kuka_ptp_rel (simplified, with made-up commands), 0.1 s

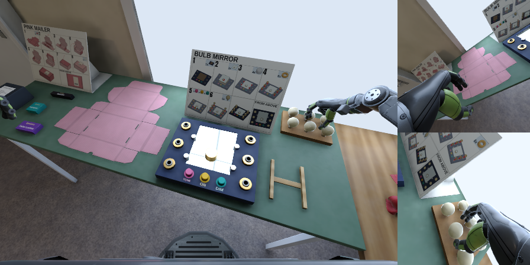R joints 67 62 -77 57 106 -46 -36, 572 -489 88, -1 0 -100, 94 34 -1, 51, tips 15 14 125, 24 80 126, 7 80 126, -10 40 66, -22 39 59. L joints 86 105 -68 110 101 -69 -5, 361 483 310, 1 -1 -100, -98 19 -1, 45, tips 15 -16 125, 24 -77 125, 6 -77 125, -10 -40 66, -22 -39 59. Torso joints 429. Base. Head 0 52. Camera 97 0 611, 62 0 -78, 0 -100 0

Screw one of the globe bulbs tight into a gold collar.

R: PTP_REL {A1 -1.08, A2 -0.39, A3 0.26, A4 -0.49, A5 0.37, A6 0.81, A7 -0.69}
R: GRIP(51.5)
L: GRIP(44.9)
